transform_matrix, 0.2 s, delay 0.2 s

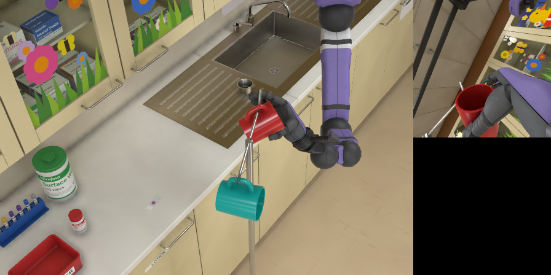R -106 536 713, 25 82 51, 71 -52 48, 93, tips 15 -16 121, 21 104 119, 4 105 123, -13 105 119, -28 102 98. Base. Camera -720 1414 1703, 49 -52 -70, -77 -63 -7
matrix: -0.662 0.706 0.252 -0.106 -0.241 -0.519 0.821 0.536 0.710 0.483 0.513 0.713; gripper: 0.093; thumb: 0.015 -0.016 0.121; index: 0.021 0.104 0.119; middle: 0.004 0.105 0.123; ring: -0.013 0.105 0.119; little: -0.028 0.102 0.098
base: 0.000 0.000 0.000

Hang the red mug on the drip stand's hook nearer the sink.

matrix: -0.662 0.706 0.251 -0.121 -0.241 -0.518 0.821 0.489 0.710 0.483 0.513 0.684; thumb: 0.015 -0.010 0.122; ring: -0.013 0.106 0.119; little: -0.028 0.101 0.098
